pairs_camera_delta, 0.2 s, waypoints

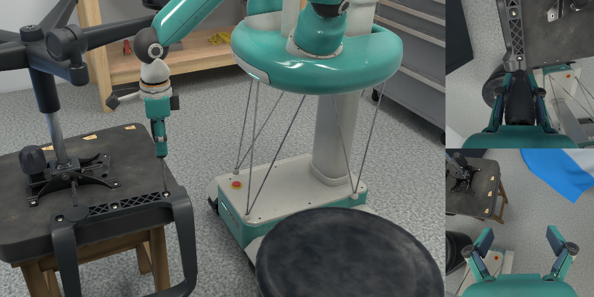R -275 -489 1486, -54 84 10, -56 -44 70, 96. L -140 -9 1036, 1 84 54, -18 -52 83, 29. Camera 1284, -1 -85 -53

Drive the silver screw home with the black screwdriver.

L: position x=+0 y=-1 z=+0 rotation rx=+0.0 ry=-0.5 rz=-0.3 grip=-29
